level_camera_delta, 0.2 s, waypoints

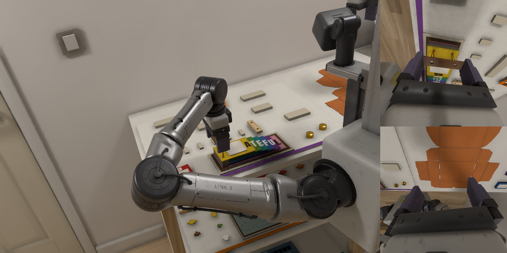R 544 411 1197, 0 100 0, 87 0 48, 94. L -11 590 837, 0 100 0, -30 0 96, 79. Base. Camera 684, -9 53 84, 99 16 0

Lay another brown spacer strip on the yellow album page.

R500500500 L501502499500499500490 B500500500
